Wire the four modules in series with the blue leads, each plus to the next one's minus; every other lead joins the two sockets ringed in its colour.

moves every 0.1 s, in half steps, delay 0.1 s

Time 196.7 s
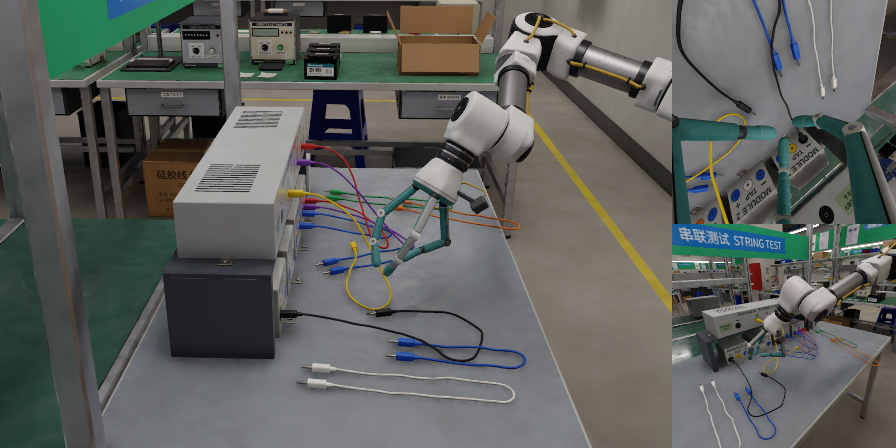C523 R522643534449582474427443463024t500484668i517510699m483509699e601563632

hold
R500498500
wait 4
R506512505500506500500
R509530511500512500500
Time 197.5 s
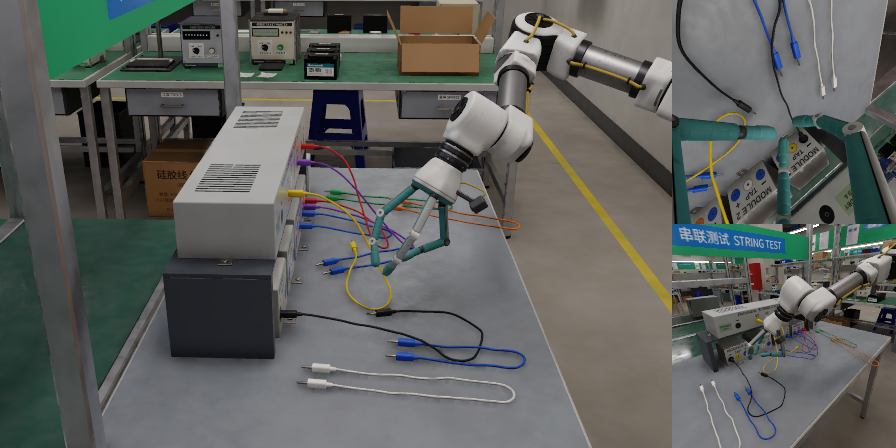C523 R521643534449582474427443463024t500484668i517510699m483509699e601564632

R512552519500524500500
R514566522500532502500
R515580524502538502500e481552490
R514588520502538502500e479556486
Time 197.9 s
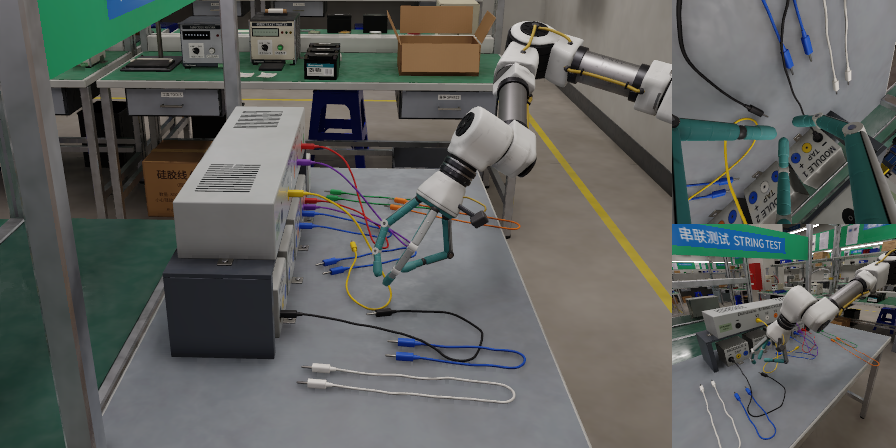C523 R523652538446582482422443474024t500484668i517510699m483509699e599570632

R510586517500530500500e481554486
R507580511500518500500e487552492
R505562507
R504546502
